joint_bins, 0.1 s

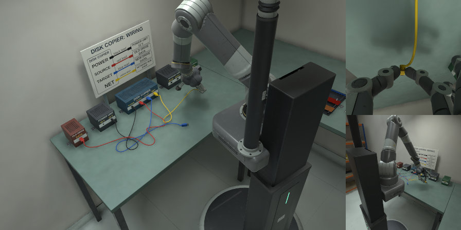R joints -48 35 -38 127 -30 26 32, 516 -30 115, 18 -46 -87, 98 4 19, 8, tips 0 -18 175, 30 99 175, 0 13 178, -30 95 176. Torso joints 841. Base. Camera -544 704 1082, 66 -35 -67, -53 -84 -9

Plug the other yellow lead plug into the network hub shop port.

139 121 130 134 133 100 129 0 128 129 128 128 128 128 128 126 128 128 128 128 128 128 128 128
